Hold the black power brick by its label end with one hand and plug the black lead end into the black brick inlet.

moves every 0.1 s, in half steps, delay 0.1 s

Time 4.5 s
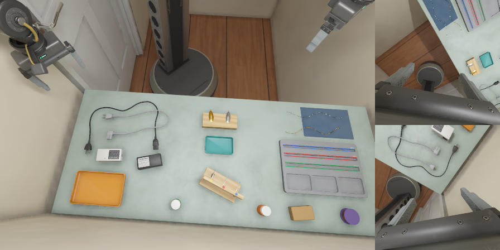C570 R409629335500600500425500434110e447510329 L600611357500600500425500434110e580582428

hold
R500502500 L500504500
R500512500e500512500 L500512500e500512500
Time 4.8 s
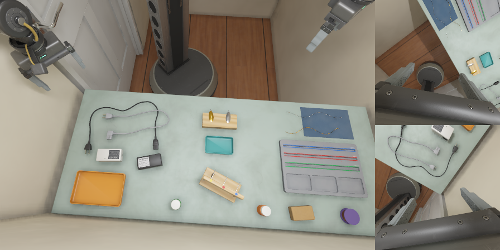C570 R409629335500600500425500434110e447510329 L600612357500600500425500434110e580582428

R499526502e500526500 L500524500e500526500
R499538502e500538500 L500538500e500540500
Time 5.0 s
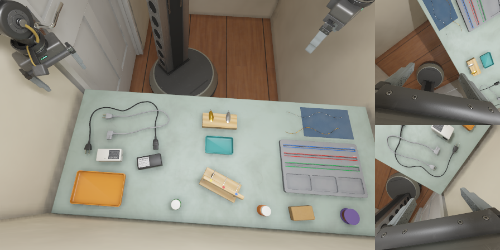C570 R409631335500600500425500434110e446511329 L600613357500600500425500434110e580583428

R500546500e500546500 L500548500e499546502
R502554499e499552498 L500556500e499550502
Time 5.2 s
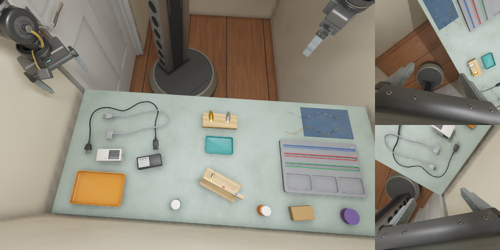C570 R409635335500600500425500434110e446515329 L600618357500600500425500434110e580587428

R502554501e499552498 L502552501e499548502
R500546500e500546500 L499546502e500546500
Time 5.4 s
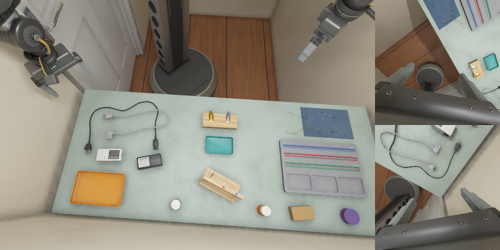C570 R409641335500600500425500434110e446520329 L600624357500600500425500434110e580592428

R500542500e500544500 L499542502e500544500
R500542500e500544500 L499544502e500544500
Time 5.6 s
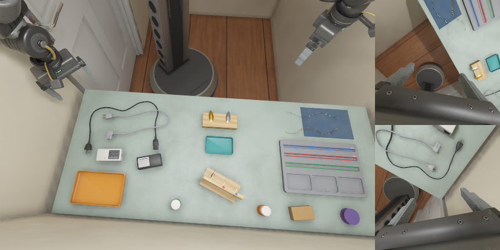C570 R409647335500600500425500434110e446528329 L600629357500600500425500434110e580599428

R499544502e500544500 L502542501e500542500
R500544500e500544500 L500544500e500544500
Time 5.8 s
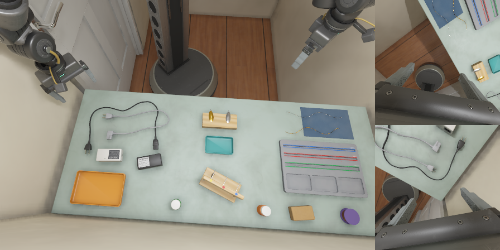C570 R409650335500600500425500434110e446530329 L600633357500600500425500434110e580601428

R500544500e500544500 L500544500e500544500
R500540500e500540500 L500542500e500542500
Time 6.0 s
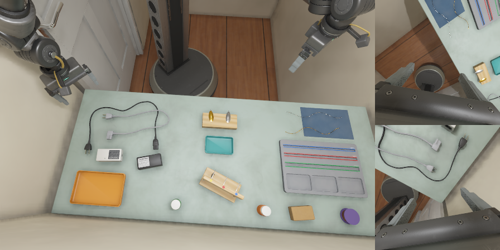C570 R409655335500600500425500434110e446534329 L600637357500600500425500434110e580606428

R501540502e500540500 L502538501e500540500
R501540502e500540500 L500540500e500542500
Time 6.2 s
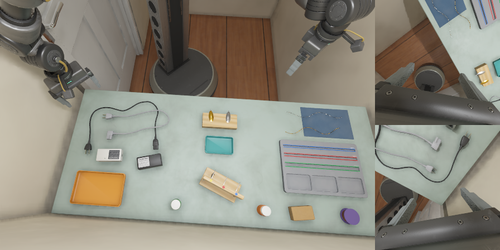C570 R409660335500600500425500434110e446541329 L600643357500600500425500434110e580612428

R500540500e502542501 L500540500e500542500
R500542500e502542501 L500542500e500544500
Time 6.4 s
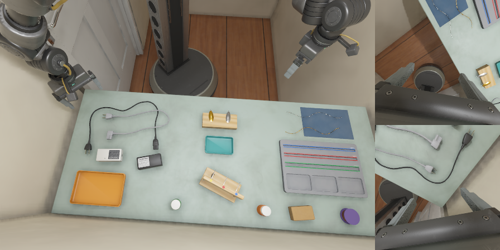C570 R409663335500600500425500434110e446543329 L600646357500600500425500434110e580614428

R500538500e502540501 L500536500e501542498
R500526500e503530503 L500526500e501536498
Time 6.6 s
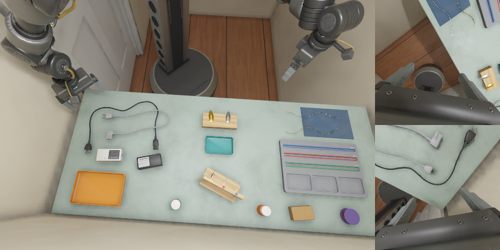C570 R409668335500600500425500434110e446547329 L600650357500600500425500434110e580619428

R500512500 L499514502
hold
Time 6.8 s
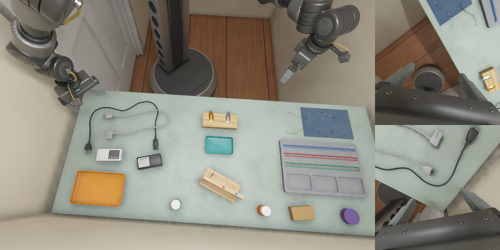C570 R409670335500600500425500434110e446551329 L600652357500600500425500434110e580622428

hold
hold
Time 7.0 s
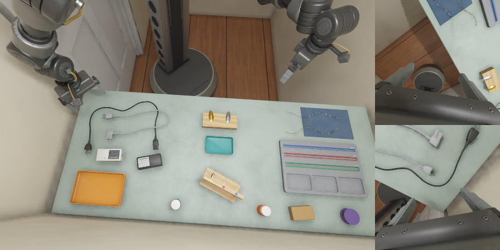C570 R409670335500600500425500434110e447551329 L600653357500600500425500434110e580623428

hold
R520500487502478501460 L502496486492506493460
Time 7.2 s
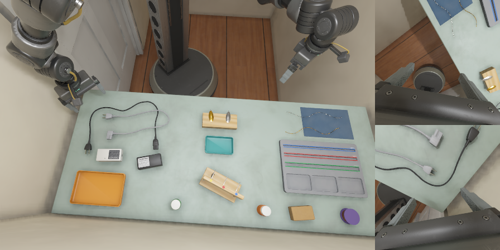C570 R409670335500600500425500434110e447551329 L600653357500600500425500434110e580623428

R541498474504454499460 L502492471484512485460
R559496461504434499460 L504488459478516477460
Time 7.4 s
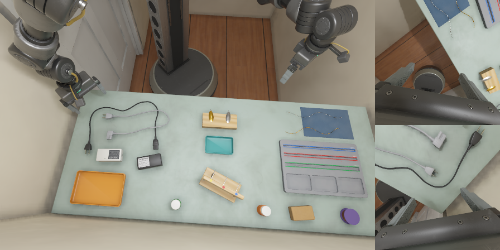C570 R411670333500600501432501427110e448551329 L600652355503600496423500436109e580624428

R567496457504426499460 L503486453477518472460
R570496454507422498460 L500484450475520472460
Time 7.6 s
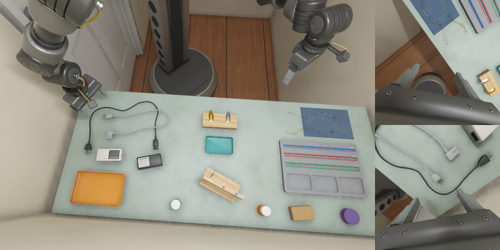C570 R417670329500600503451502413084e455552328 L601651351511599488420502441080e580624428

R572496454507422496460 L494482448473522471463
R572498454506422495473 L488482449473524471500
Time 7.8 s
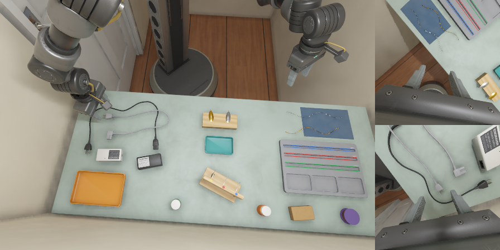C570 R427669323500600506484506401049e467553328 L600649344522594476415507448044e580626429

R570500454506422495500 L482480449473526471500
R570502454506422493500 L475480451473528471500
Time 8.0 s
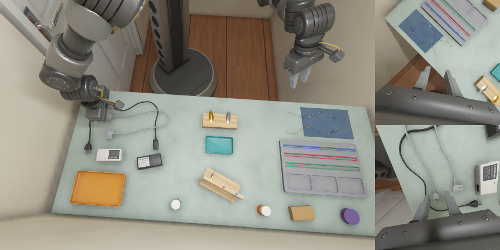C570 R432669320500600507505507400036e471553328 L599647340528590468412510453036e581626430

R570502454506422493500 L466480453475528472500
R570504454507422492500 L457480456474530474500
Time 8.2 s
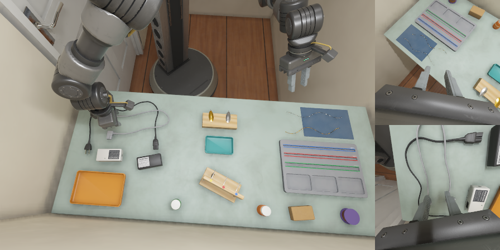C570 R441669313499599510540510409036e480556330 L595645334534582454409517463036e582628431

R570508454507422492500 L450480458476532476500
R570510454507422490500 L442484464476534476500
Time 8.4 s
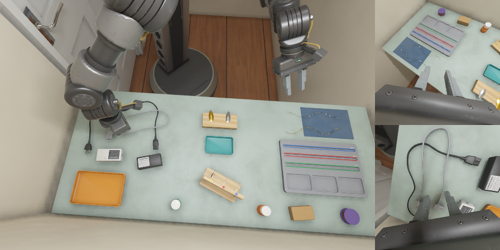C570 R448670309499599513564510424036e484559330 L590643330535575443407522471036e583629432

R570510454505422489500 L437484467476534476500
R568510453505424489500 L433490474479532479500
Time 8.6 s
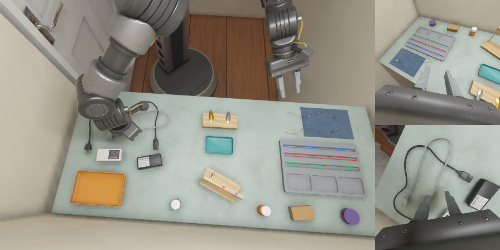C570 R455671304499599515583509444036e487562331 L584641326534566433406529480036e584630434

R567510455506426487500 L431490478480532482500
R559510461505434489500 L437492481482528482500
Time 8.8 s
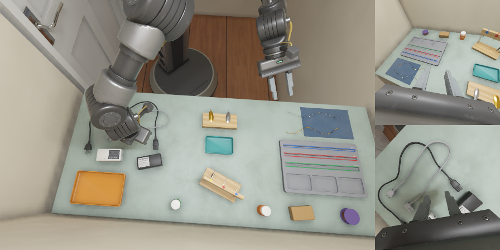C570 R461672300498599516592508463036e489564331 L578640324532561427406533487036e585630434

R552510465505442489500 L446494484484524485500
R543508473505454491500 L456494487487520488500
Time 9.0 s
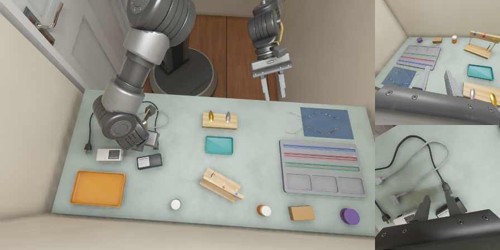C570 R468673295498598519599504490036e490569331 L571639322527553420408539495036e587630435

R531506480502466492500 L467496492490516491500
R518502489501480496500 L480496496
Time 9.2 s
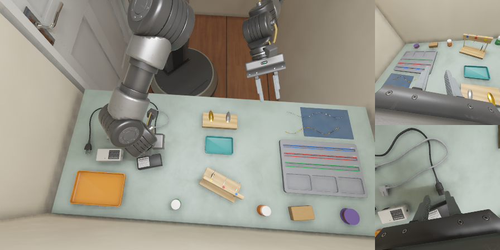C570 R471674294498598520600502501036e489570330 L568639321525550417409542498036e587630435

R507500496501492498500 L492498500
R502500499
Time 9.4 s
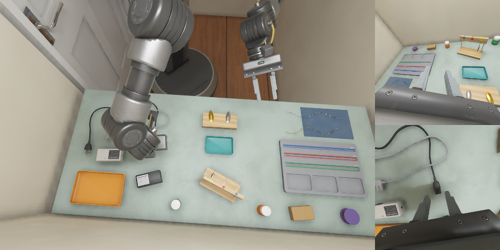C570 R472674293498598520600501507036e489572330 L566639321524548416410543499036e587630435

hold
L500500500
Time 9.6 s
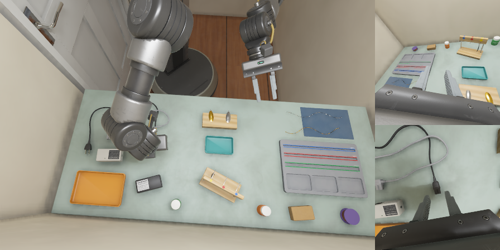C570 R472674292498598520600500507036e488572330 L566639321524548416410543499036e587630435

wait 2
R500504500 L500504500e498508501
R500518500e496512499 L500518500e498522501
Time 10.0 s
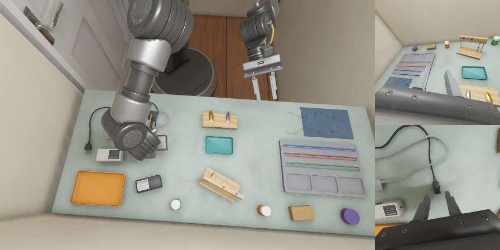C570 R472674292498598520600500507036e488572330 L566639321524548416410543499036e587630435

R499536502e496530499 L500536500e499538502
R499546502e498544499 L500548500e499546502
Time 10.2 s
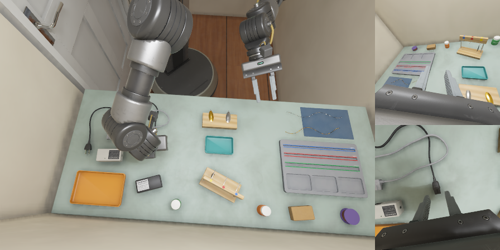C570 R472676292499598520600500507036e488573330 L566640321524548416410543499036e587631435

R500548500e500548500 L500548500e499546502
R501538498e500540500 L500538500e500542500
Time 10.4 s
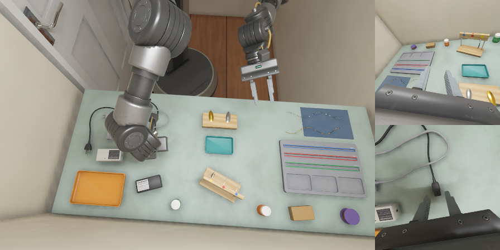C570 R472680293499598520600500507036e488577330 L566645321524548416410543499036e587636435

R500522500 L499522502e502528501
Le502510501
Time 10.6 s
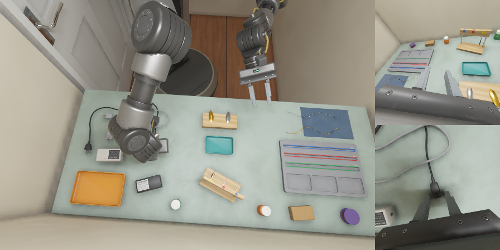C570 R472686292498598520600500507036e488583330 L566650320524548416410543499036e587642435

hold
hold
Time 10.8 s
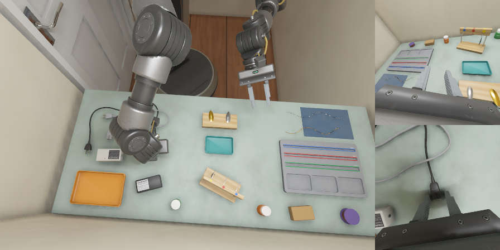C570 R472686292498598520600500507036e488583330 L566650321524548416410543499036e587642435

hold
R500502500
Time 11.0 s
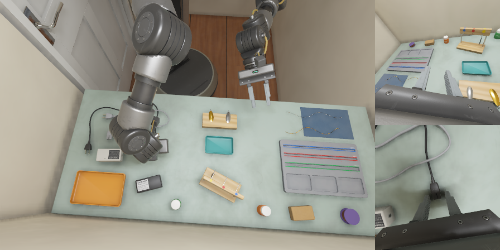C570 R472686293499598520600500507036e488583330 L566650321524548416410543499036e587642435

R499506498
R497510495500500500464
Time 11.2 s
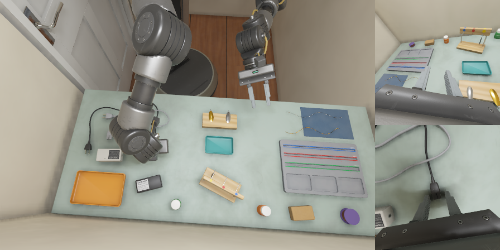C570 R472686292498598520600500507036e488583330 L566651321524548416410543499036e587642435

R497510495 L500500500
hold
